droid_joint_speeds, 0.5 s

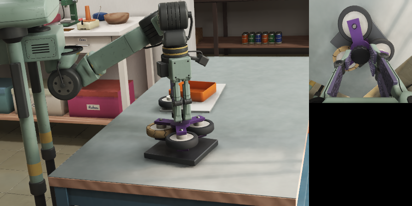R joints 8 117 83 81 64 101 -105, 553 -431 115, 0 0 -100, 22 -98 0, 37. Torso joints 555. Base. Camera 426 -1685 543, 5 95 -30, 99 -7 -7

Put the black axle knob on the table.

[-0.02, 0.11, 0.13, 0.00, -0.12, -0.10, -1.82, 0.78, 0.000, 0.000, 0.000, 0.000]
